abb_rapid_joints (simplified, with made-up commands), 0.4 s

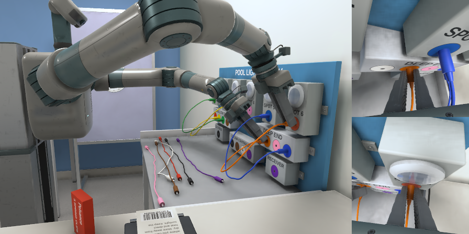R joints 118 48 -117 93 -93 63 -133, 750 -350 243, 50 -1 -87, -1 -100 0, 14. L joints 92 3 -98 77 -114 45 -85, 752 -207 145, 49 -50 -71, -1 -82 57, 14. Torso joints 645. Base. Camera 259 -982 388, 21 96 -18, 98 -21 0
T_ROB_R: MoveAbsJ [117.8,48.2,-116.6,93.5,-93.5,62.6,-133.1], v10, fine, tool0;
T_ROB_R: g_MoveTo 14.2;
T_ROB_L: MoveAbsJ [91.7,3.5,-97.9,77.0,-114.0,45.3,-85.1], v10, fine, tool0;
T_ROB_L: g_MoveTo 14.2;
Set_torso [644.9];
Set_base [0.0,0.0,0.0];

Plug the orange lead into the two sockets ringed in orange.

T_ROB_R: MoveAbsJ [118.3,49.2,-116.5,95.5,-95.1,62.2,-131.6], v20, fine, tool0;
T_ROB_R: g_MoveTo 26.2;
T_ROB_L: MoveAbsJ [91.8,3.9,-97.8,78.9,-116.5,45.7,-82.3], v20, fine, tool0;
T_ROB_L: g_MoveTo 26.2;
Set_base [1.2,-0.2,0.1];
